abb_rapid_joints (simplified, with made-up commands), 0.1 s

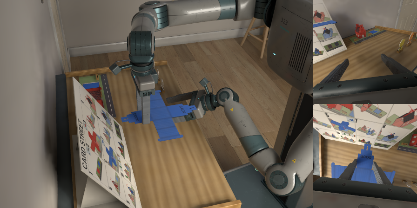R joints 85 19 -77 86 84 -101 -105, 652 -57 191, 0 0 -100, -14 -99 0, 61. L joints 30 8 -76 117 -13 -68 -131, 502 -202 47, 70 -58 -42, -64 -77 0, 128. Torso joints 742. Base. Camera 957 751 908, -31 -72 -62, -92 40 0
T_ROB_R: MoveAbsJ [85.2,18.8,-76.8,86.4,84.4,-101.0,-105.5], v10, fine, tool0;
T_ROB_R: g_MoveTo 61.4;
T_ROB_L: MoveAbsJ [30.4,8.0,-76.2,117.0,-13.5,-67.6,-131.4], v10, fine, tool0;
T_ROB_L: g_MoveTo 128.0;
Set_torso [741.8];
Set_base [0.0,0.0,0.0];

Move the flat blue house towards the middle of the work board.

T_ROB_R: MoveAbsJ [88.1,23.5,-78.8,88.0,87.6,-100.2,-105.5], v300, fine, tool0;
T_ROB_R: g_MoveTo 60.3;
T_ROB_L: MoveAbsJ [30.6,7.9,-76.1,117.2,-13.3,-67.9,-131.5], v10, fine, tool0;
Set_torso [739.8];
Set_base [0.0,-0.1,0.0];
